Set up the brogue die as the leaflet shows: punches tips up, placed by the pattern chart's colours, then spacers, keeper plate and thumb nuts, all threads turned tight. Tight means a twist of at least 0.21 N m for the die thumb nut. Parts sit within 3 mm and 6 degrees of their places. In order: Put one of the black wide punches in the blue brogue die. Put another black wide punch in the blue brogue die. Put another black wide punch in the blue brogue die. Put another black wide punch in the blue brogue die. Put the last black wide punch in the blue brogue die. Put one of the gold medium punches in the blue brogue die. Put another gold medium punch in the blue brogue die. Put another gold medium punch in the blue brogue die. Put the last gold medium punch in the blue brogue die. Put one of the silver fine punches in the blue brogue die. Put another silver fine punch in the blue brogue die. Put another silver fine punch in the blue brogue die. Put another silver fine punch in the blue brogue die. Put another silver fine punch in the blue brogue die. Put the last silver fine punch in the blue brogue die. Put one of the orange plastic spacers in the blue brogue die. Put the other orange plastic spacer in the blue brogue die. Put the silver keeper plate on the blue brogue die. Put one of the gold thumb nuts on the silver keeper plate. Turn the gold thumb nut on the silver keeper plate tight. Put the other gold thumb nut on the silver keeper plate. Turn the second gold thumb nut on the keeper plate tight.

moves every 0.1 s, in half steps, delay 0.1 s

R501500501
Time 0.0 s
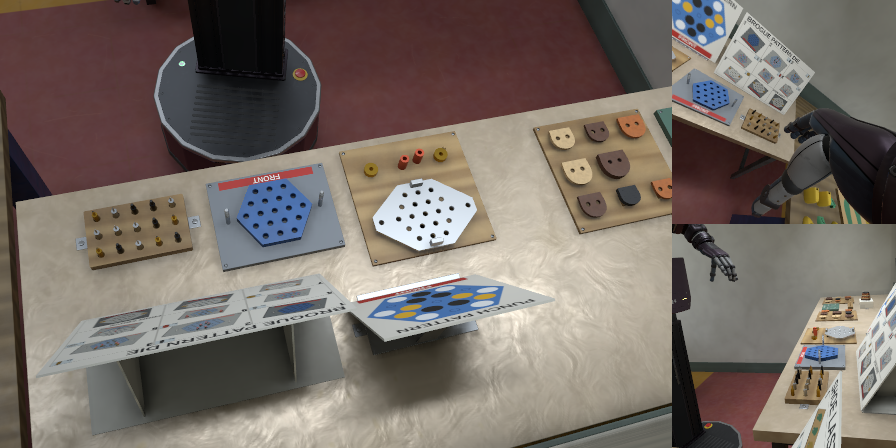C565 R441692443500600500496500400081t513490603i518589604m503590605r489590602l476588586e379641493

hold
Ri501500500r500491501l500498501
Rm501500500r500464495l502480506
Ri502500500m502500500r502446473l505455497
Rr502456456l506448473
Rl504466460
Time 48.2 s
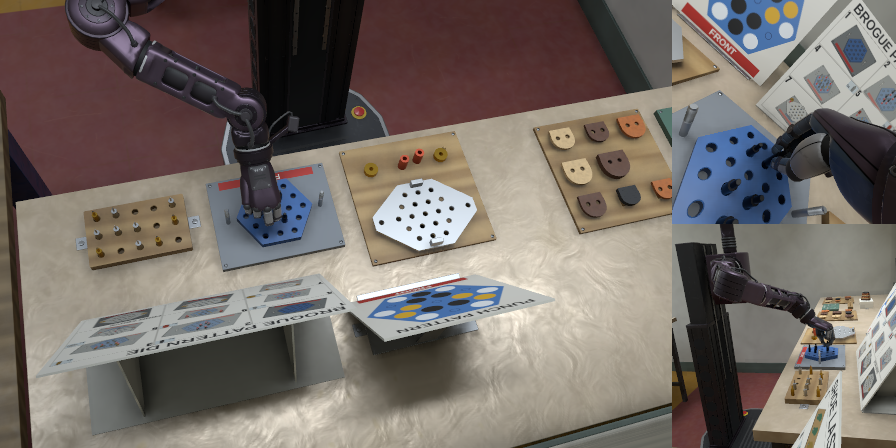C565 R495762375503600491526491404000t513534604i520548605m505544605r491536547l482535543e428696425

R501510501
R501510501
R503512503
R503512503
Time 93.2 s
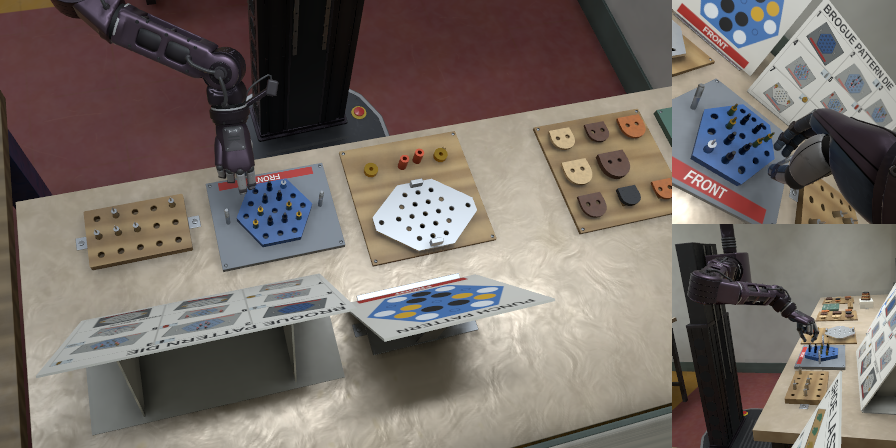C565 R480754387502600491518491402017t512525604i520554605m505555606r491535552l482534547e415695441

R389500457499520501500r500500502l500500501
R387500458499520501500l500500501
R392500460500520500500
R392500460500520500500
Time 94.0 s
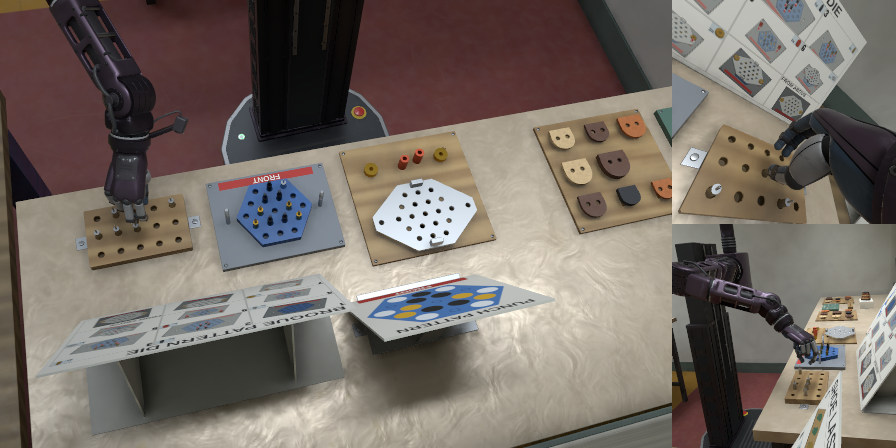C565 R439757372499600492492492401018t513525604i520555605m505555606r491534555l482534549e410689453

R494550497
R501540501
R503526503
hold
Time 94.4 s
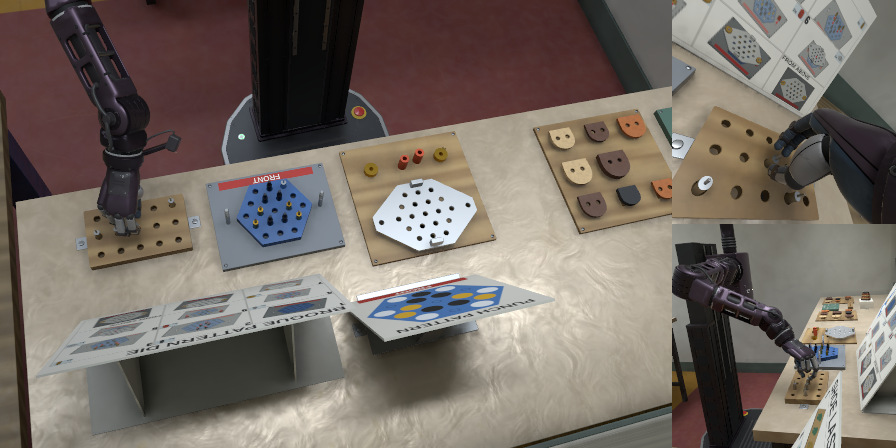C565 R435767370499600492489492401018t513524604i520555605m505555606r491534555l482534549e411692450

hold
hold
Rt500503500i500495500m500494499l501499501
hold
Ri500495500
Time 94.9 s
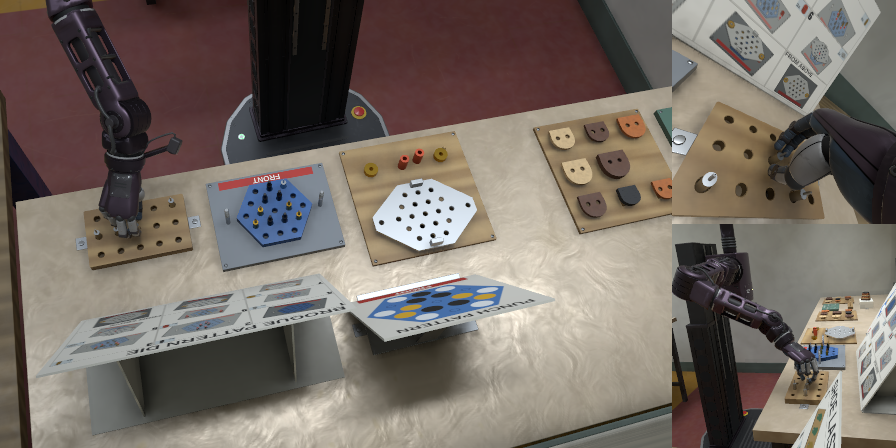C565 R435768371499600492489492401017t513525604i520554605m505554606r491534555l482534549e411692449

Rt500503500i500495500m500495500
Rt500503500i500495500
Ri500495500m500496500
Rt500503500i500494500m500495500
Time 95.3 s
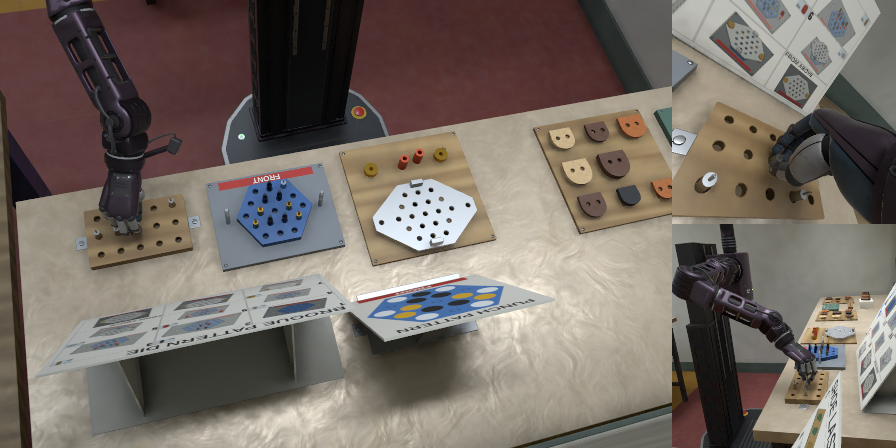C565 R435768371499600492489492401006t513529604i520548606m505547605r492534556l482533550e411692449

Rt500502499i500498499m500499499
Rt501506498i499497498m500498498r500500499l500500499
Rt501511496i498496497m500497497r500500497l500500498
R503498500t501511496m500496498
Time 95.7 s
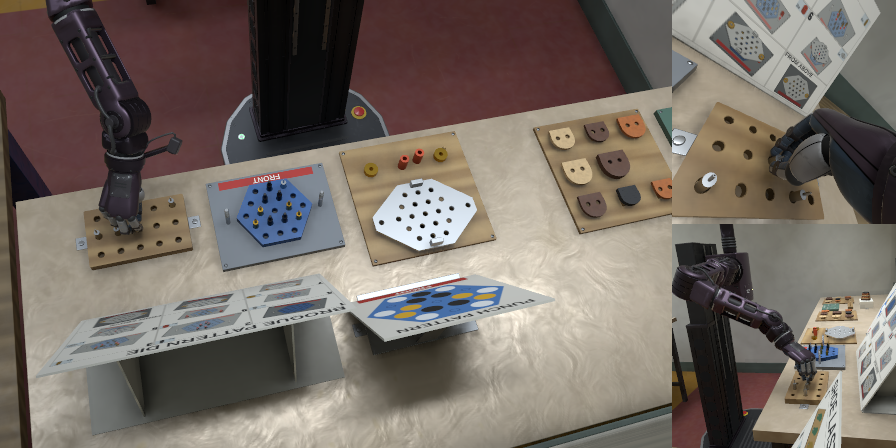C565 R435768370499600492489492401004t513529604i520545605m505545605r492534555l482533550e411692449

R503486500t501510497i499495498l501500498
R503470500i499494498m499495498r500500498l501501498
R501450501r500500498
R506434503499496501500r500500498l500500498
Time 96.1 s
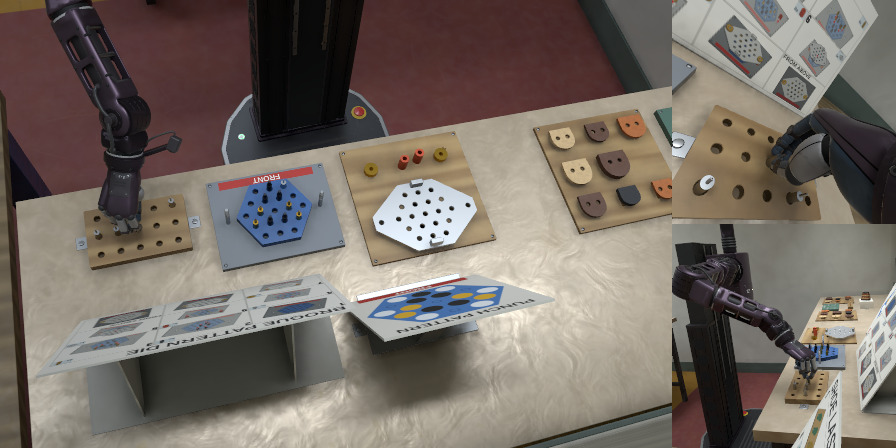C565 R435766370499600492489492401002t513531603i520546605m505545605r492534553l483533547e411691450

R524428509500492500500
R548430519500488500500i498493497r500500498l500500498
R577452530500486500500
R594480538500484500500
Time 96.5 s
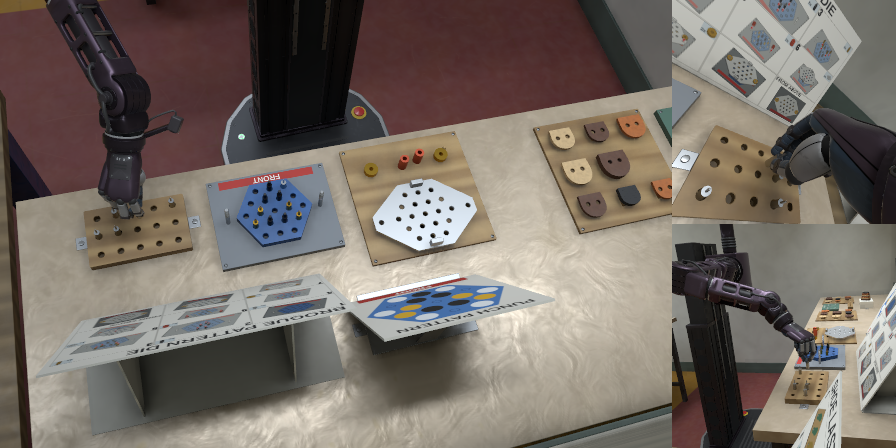C565 R440752372499600491493491401001t513531603i520546605m505544604r492533550l482533545e410688454

R604496542500482500500r500501498l500501499
R604500542500480500500
R603500540501480499500
R603500540501480499500
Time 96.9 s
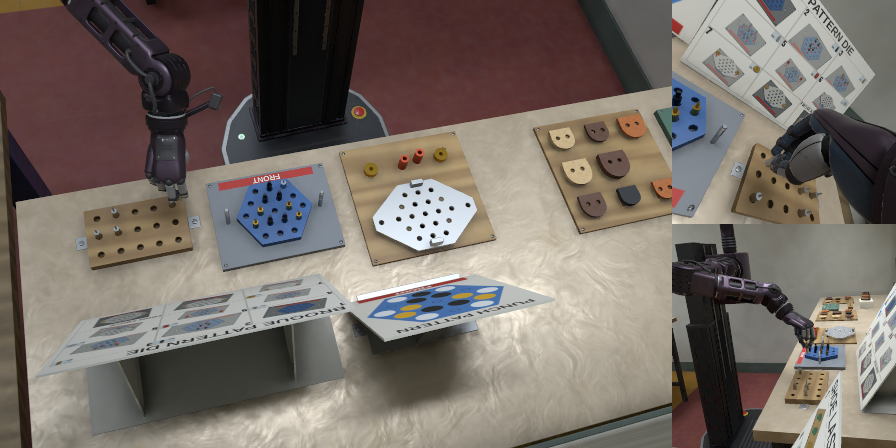C565 R459750380500600491505491401001t513531604i520546605m505544604r492534548l482534544e410689452

R600502541501480499500
R594504538500482500500
R580516532500484500500
R563530524500486500500
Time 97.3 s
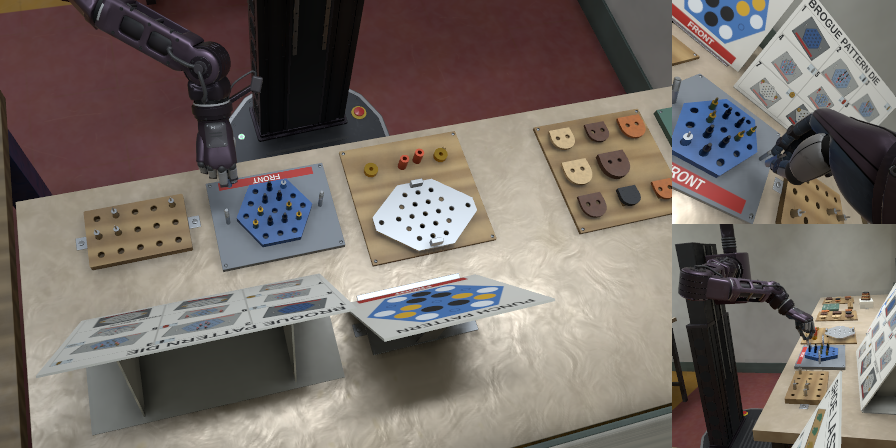C565 R478750388501600491518491402001t513531604i520546605m505544604r492534548l482535544e414694444

R538542515500490500500
R519546510501494499500
R507540504500496500500
R501530501500498500500
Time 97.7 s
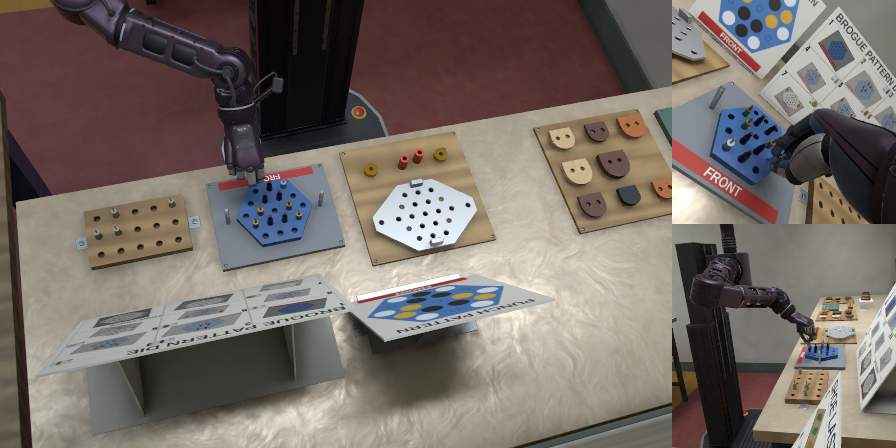C565 R487758391502600492525491404001t513531604i520546605m505544604r492534548l482535544e417699439

R501516501
R501506501t500509497m500497499r500501499l500501499
hold
hold
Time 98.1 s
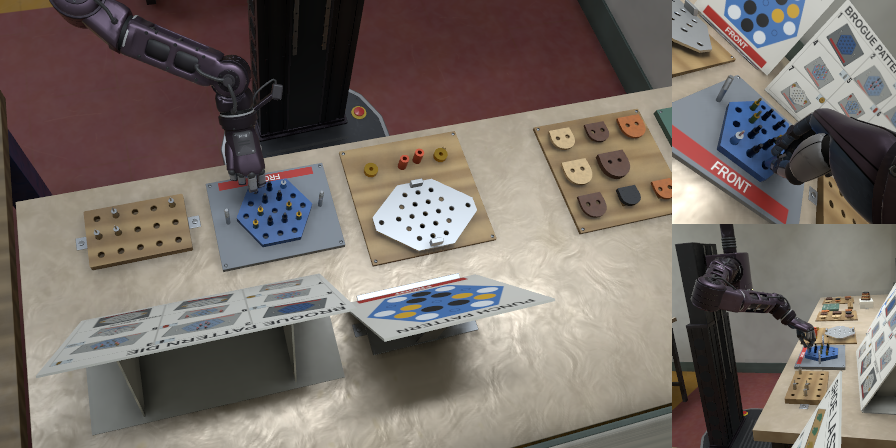C565 R487762391502600492526491404001t513531604i520546605m505544604r492535548l482535543e418701438

R500502500e499492499
R501506499
R501508499
R503510500
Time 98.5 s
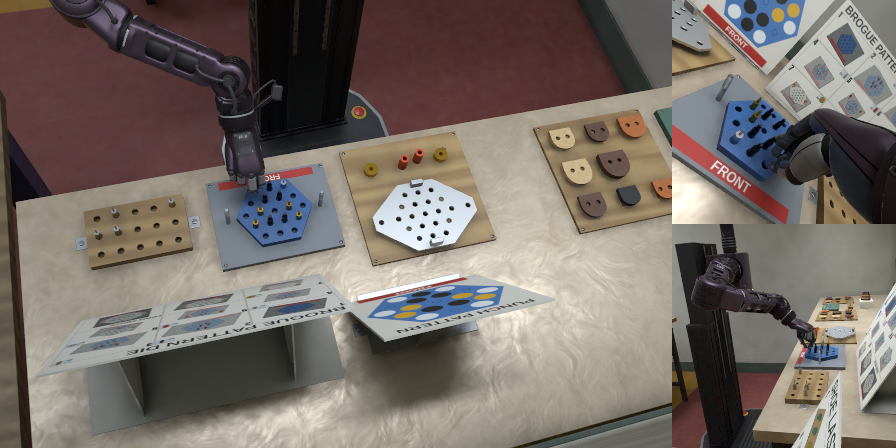C565 R487762391502600491526491404001t512531604i520546605m505544605r492535547l482536543e418700438

R501512501
R501512501
R501512501
R503512500
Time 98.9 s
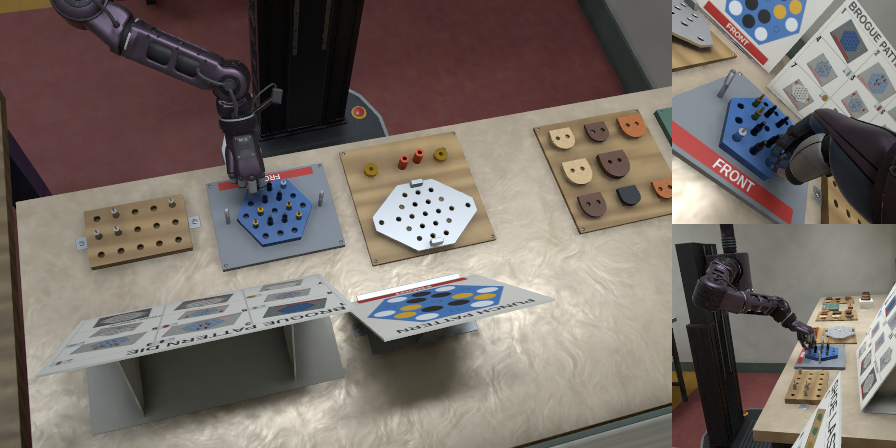C565 R487765391502600492526491404001t512531604i520546605m505544605r492535547l482536543e419701438

R503508500
hold
hold
R501500501
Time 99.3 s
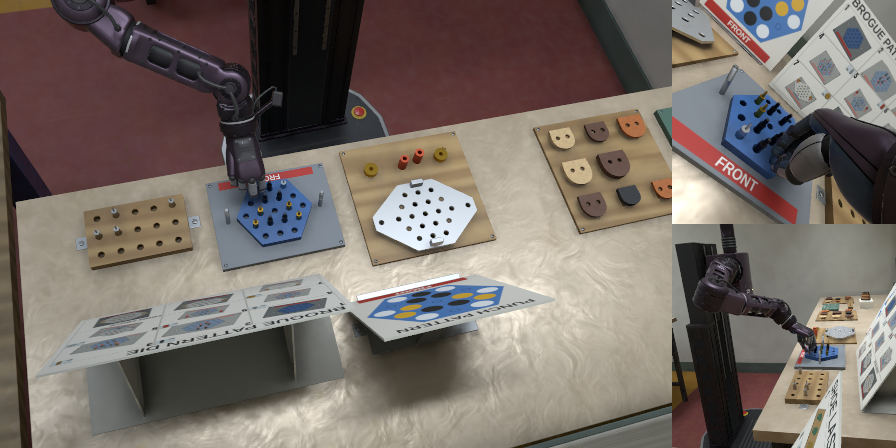C565 R487766391502600492526491404001t512531604i520546605m505544605r492535547l482536543e419702437

hold
hold
hold
Rt500505499i499496499m500498499
Rt500501500i500499500m500499500
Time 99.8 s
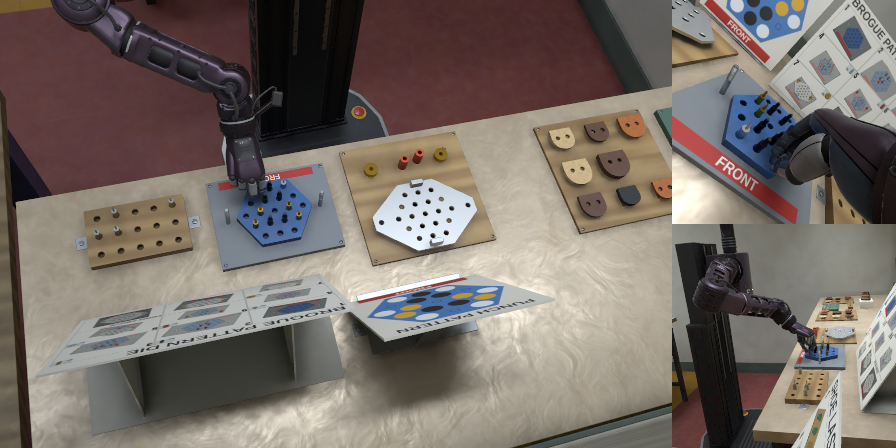C565 R487766391502600492526491404001t512531604i520546605m505544605r492535547l482536543e419702437

Rt500498500i500502500m500502500
Rt500496500i500504500m500504500
hold
Rt500498500
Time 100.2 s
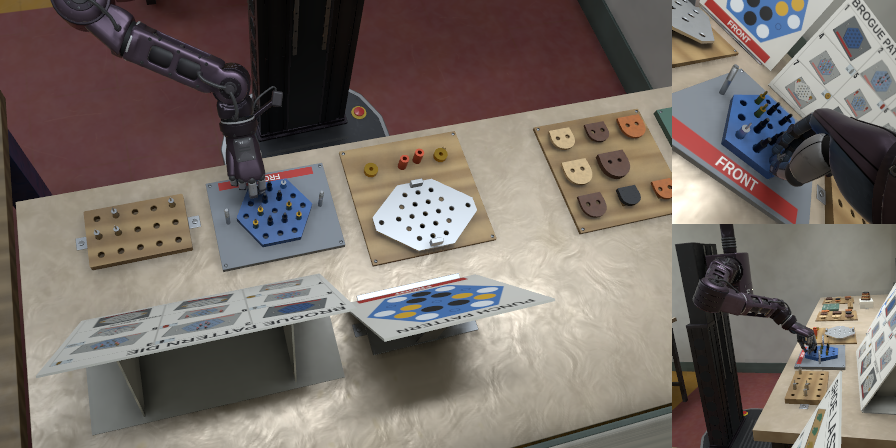C565 R487766391502600492526491404007t512528604i520549605m505547605r492535547l482536543e419702437

Rt500501500i500502500m500504500r500499502l500499501
Rt500501500i500502500r500498502l500500502
R501492501r500498502
R501478501r500500502l500500502
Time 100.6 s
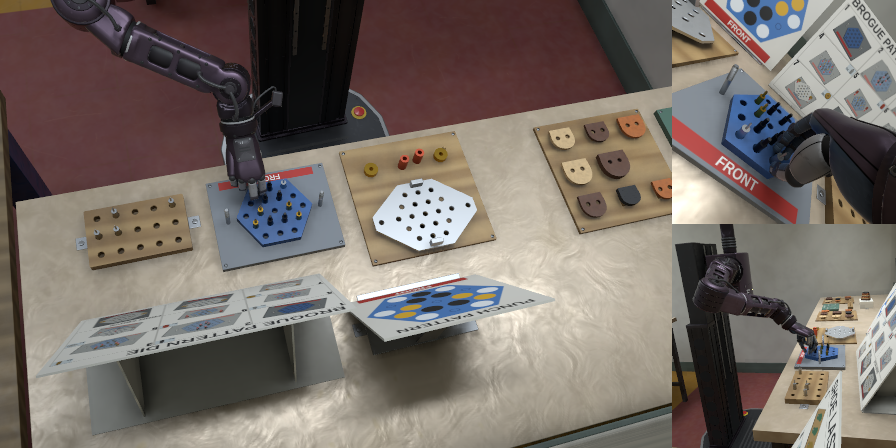C565 R487766391502600492526491404010t512528604i520551605m505551605r492534549l481535544e419702437

R496460499t500499501r500500502
R489442495500502500500m501501501r500501504l501498503
R464442485500506500500t500496501i500503500m501504501r500500503l500499502
R432460473500510500500r500500503
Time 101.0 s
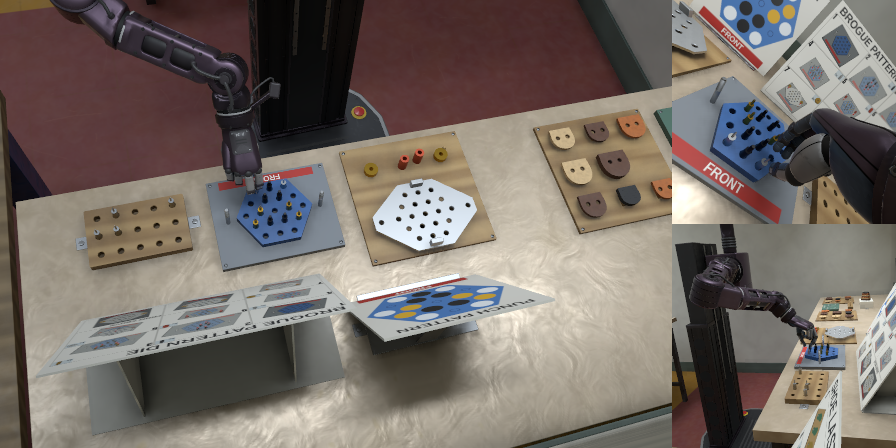C565 R485758390502600492525491404012t512527605i520552606m505552605r492534552l482534547e417699439

R405478464500514500500l500500501
R395492462500516500500r500500502l501499503
R393498461499518501500
R395500460499518501500l500500501
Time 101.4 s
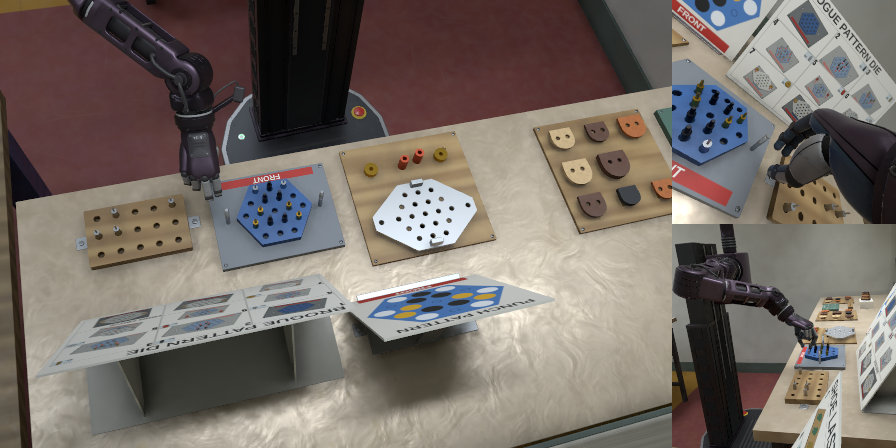C565 R467754383502600492516491402018t512524605i520555606m506555606r492534555l482533549e412691449

R396498458499520501500l500500501
R395498460500520500500
R397500462500520500500
R397502462500520500500
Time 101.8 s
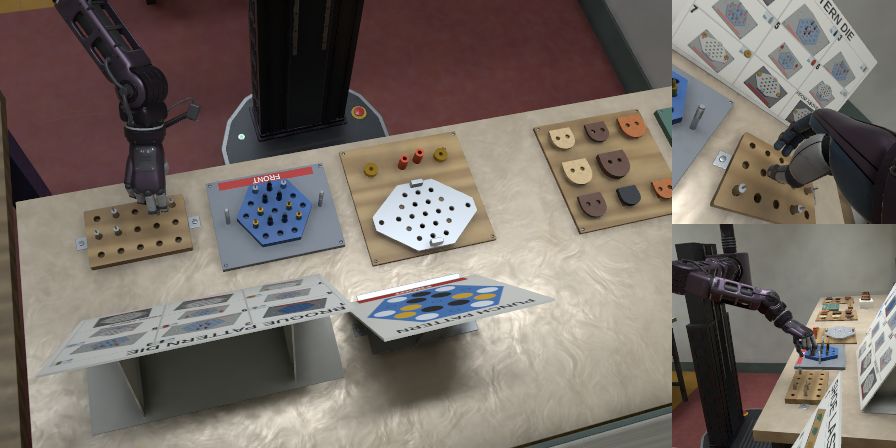C565 R445754375501600491503491400019t512524605i520555606m506555606r492534555l482533550e410688454

R412514465499518501500
R432532473499514501500
R457548484500512503500
R481552493
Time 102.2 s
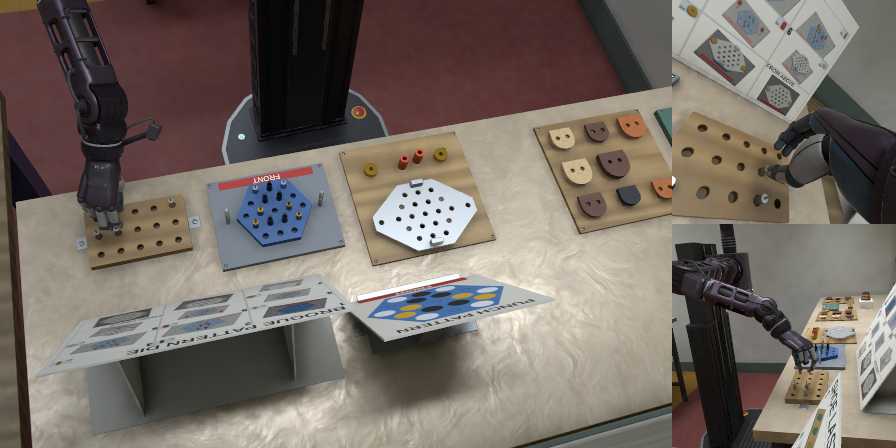C565 R429758369500600491491491401019t512524605i520555606m506555606r492534555l482533550e410688454

R499548499500504500500
R503538500500502500500
R503524500
hold
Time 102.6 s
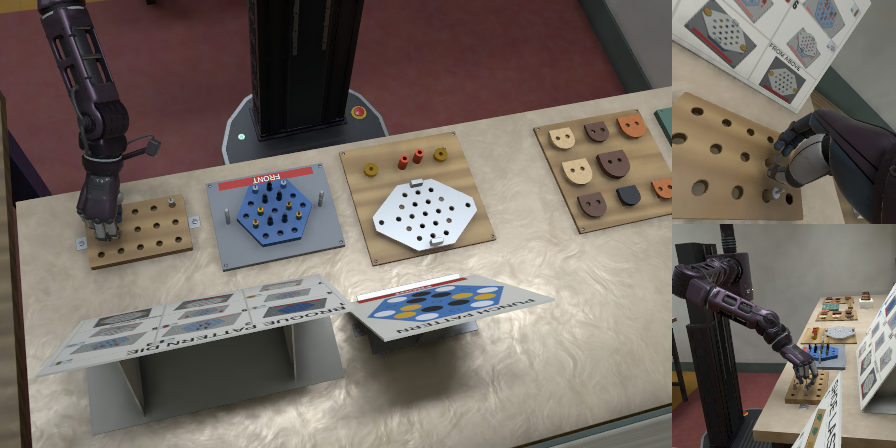C565 R427767368499600492489492401019t512524605i520555606m506555606r492534555l482533550e411691450

hold
hold
Rt501507500i500494500m500494500
R501500501
Rt500507500i500494500m500494500
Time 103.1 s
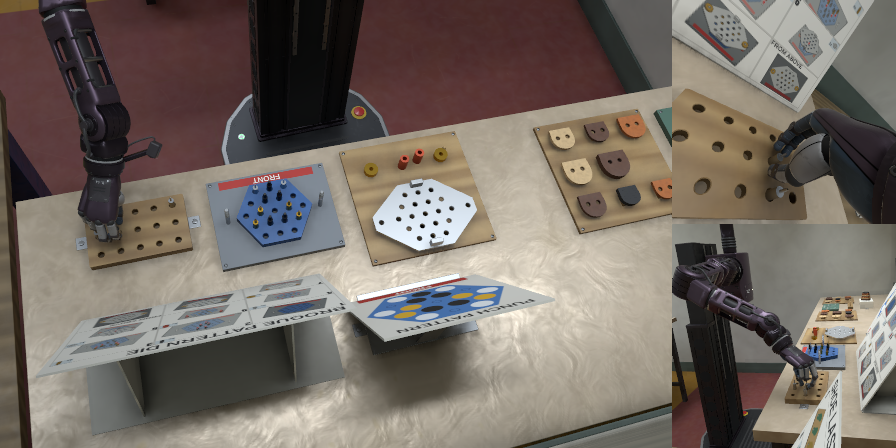C565 R427768368499600492488491401013t512527605i520552606m506553606r492534555l482533550e411692450

Rt500507499i500494499m500494499
Rt500507499i500494499m500494499
Rt500502499i500495500m500499499
Rt500506497i499498499m499497498l500500499
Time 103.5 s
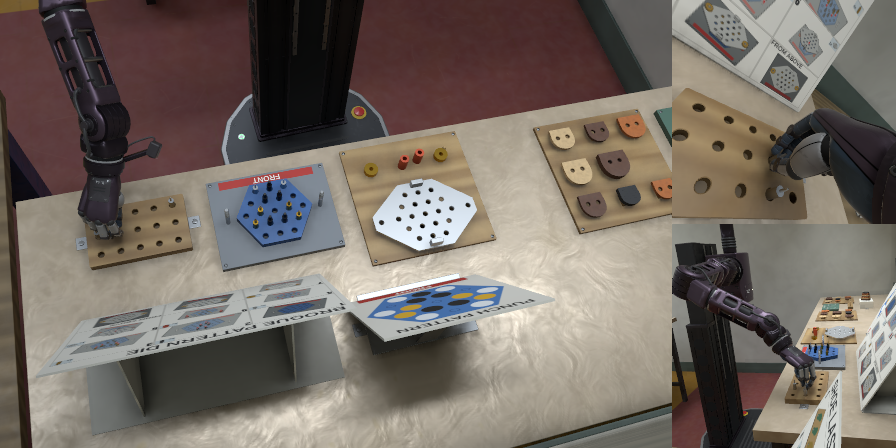C565 R427768368499600492488491401003t513531605i521546606m506548606r492534555l482533550e411692450

Rt501511496i498497498m499495497r500500498l500500498
R501496501t502515495i498496498m499493497
R503484500t502513496i499495498r500500497l501500498
R503468500t501512496l501500498
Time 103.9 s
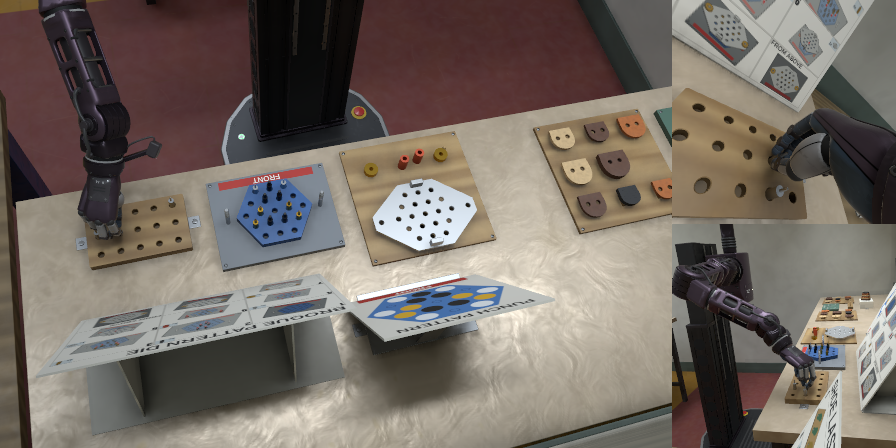C565 R427768368499600492488492401001t513533604i520547606m505548605r492534553l482533549e411692450

R501446501i499493497r500500498
R506430503500498500500r500500498l500500498
R533424506500494500500
R565434513500492500500i498495498r500500498l500500498
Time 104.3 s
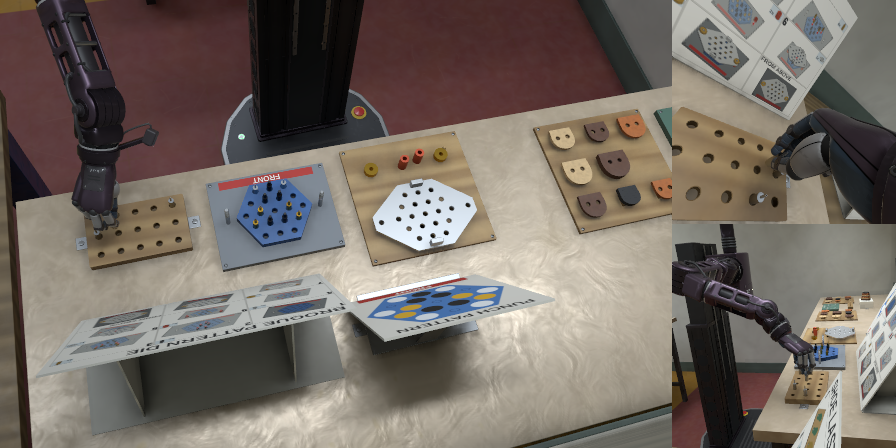C565 R428757368499600491489491401000t513534604i520546605m505547605r492534551l482533546e410688453

R592458519500490500500
R608484523500488500500r500500498l500501498
R614498523500486500500
R614500523500486500500
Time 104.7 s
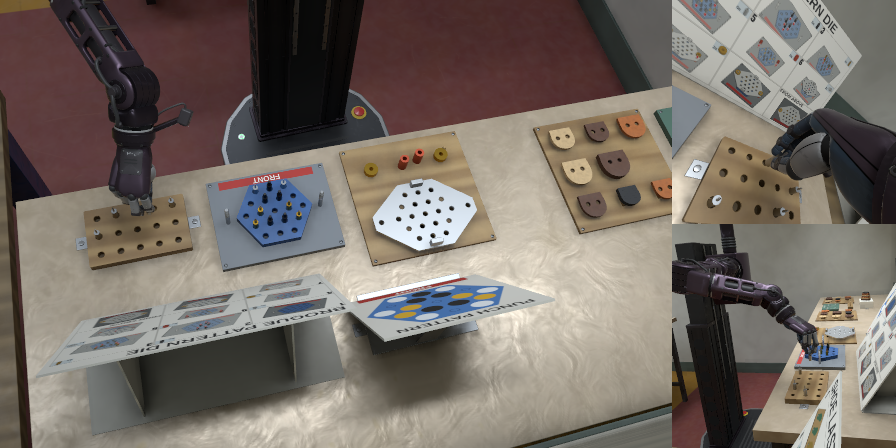C565 R446750372499600491497491400000t513534604i520546605m504547605r492533549l482534544e410687453

R616500523500484500500r499501499l500501499
R615500525500484500500
R614500523501484499500e526526447
R615500525501484499500
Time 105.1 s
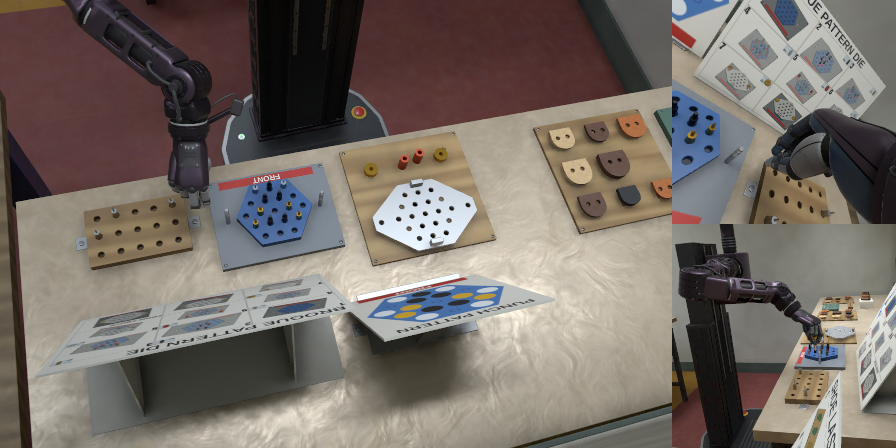C565 R469750377500600491507491401000t513534604i520546605m504547605r491534548l482535543e413693446

R616498523500484500500r500501499
R614500523500484500500
R612500525500486500500
R605502523500486500500e561530437
